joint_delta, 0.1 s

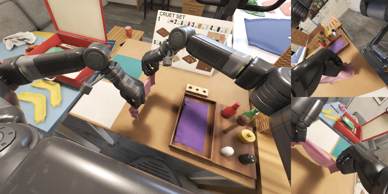R joints 84 2 -85 68 97 -57 -28, 481 156 167, 0 0 -100, 3 100 0, 0, tips 15 44 122, 20 57 125, 4 53 125, -12 50 121, -28 53 109. L joints 64 68 -67 130 100 -63 -36, 301 165 168, 0 0 -100, 3 100 0, 0, tips 16 -45 122, 21 -58 126, 4 -54 124, -13 -51 122, -28 -53 110. Torso joints 289. Base. Head 20 54. Camera 81 27 607, 51 20 -84, 34 -94 -1

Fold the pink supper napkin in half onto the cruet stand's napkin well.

R498449504445495500495500t501512495i500490496m500496498r500500500l500500500 L485550512487542497431500t501489495i499512496m500502499r500500500l500500500 B500500500 E499500
